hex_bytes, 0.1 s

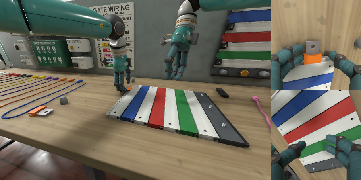R 131 91 335, -18 96 -19, 68 26 68, 38, tips 0 -28 146, 12 27 146, -12 27 146. L -47 166 435, 10 96 27, 30 -29 91, 48, tips 0 34 145, 12 -32 147, -12 -32 146. Base. Head 0 24. Camera 1056, 0 41 91, 100 0 0

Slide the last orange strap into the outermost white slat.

800800800800800800B358008008008008008008008008008047FC77F8017F781C9C48008008008007E78008007ED800800800800800800
